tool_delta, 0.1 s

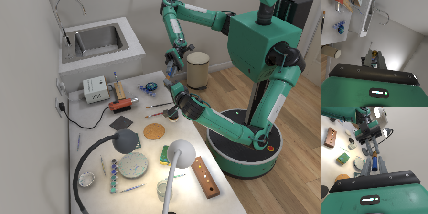R -3 609 901, -27 12 -95, -41 -91 1, 23. L -21 617 830, -47 4 88, -18 -98 -6, 16. Base. Camera 1697, -5 67 74, 100 8 0

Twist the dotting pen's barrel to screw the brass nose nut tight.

R500500500500500501477 L500500500500500500484 B500500500
